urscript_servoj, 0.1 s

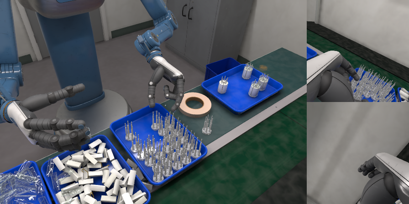R joints 9 14 9 103 86 -41 29, 784 -242 314, 34 93 12, 94 -35 7, 136, tips 21 -15 175, 30 148 177, 6 149 178, -18 150 173, -40 147 146. L joints 17 28 -41 116 -10 -60 115, 740 62 128, 52 -62 -58, -77 -64 0, 37, tips 21 -26 176, 21 -107 178, 9 -62 105, -14 -57 94, -31 -56 85. Torso joints 406. Camera 1256 -335 725, -62 42 -67, 56 83 0
servoj([0.1642, 0.2450, 0.1624, 1.7988, 1.5090, -0.7087, 0.5068]) # right
rq_move(0) # right
set_thumb([0.021, -0.015, 0.175]) # right
set_index([0.030, 0.148, 0.177]) # right
set_middle([0.006, 0.149, 0.178]) # right
set_ring([-0.018, 0.150, 0.173]) # right
set_little([-0.040, 0.147, 0.146]) # right
servoj([0.2930, 0.4940, -0.7238, 2.0229, -0.1745, -1.0541, 1.9996]) # left
rq_move(185) # left
set_thumb([0.021, -0.026, 0.176]) # left
set_index([0.021, -0.107, 0.178]) # left
set_middle([0.009, -0.062, 0.105]) # left
set_ring([-0.014, -0.057, 0.094]) # left
set_little([-0.031, -0.056, 0.085]) # left
set_torso([0.406])

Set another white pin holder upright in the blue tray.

servoj([0.1649, 0.2447, 0.1619, 1.7977, 1.5091, -0.7089, 0.5065]) # right
servoj([0.2897, 0.5886, -0.6812, 1.9986, -0.0894, -0.9615, 1.9974]) # left
rq_move(186) # left
set_index([0.021, -0.106, 0.178]) # left
set_middle([0.009, -0.062, 0.106]) # left
set_ring([-0.014, -0.057, 0.093]) # left
set_little([-0.030, -0.055, 0.084]) # left
